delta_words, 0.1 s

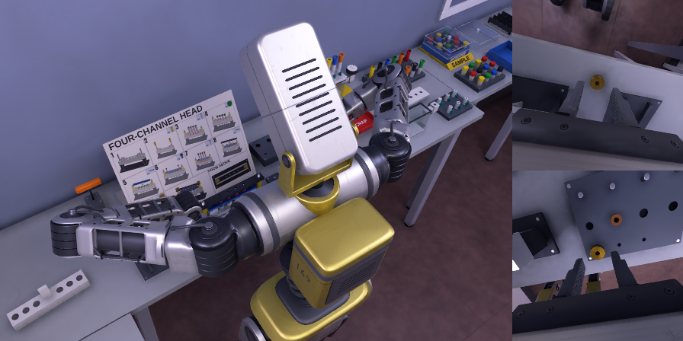R 153 1153 911, 0 100 0, 83 0 56, 43. L -142 1165 692, 0 100 0, -83 0 -56, 44. Base. Camera 1216, 2 76 65, 100 -3 0

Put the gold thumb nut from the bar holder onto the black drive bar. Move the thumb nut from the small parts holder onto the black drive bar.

R down 4 L down 4 away 1 B500500500
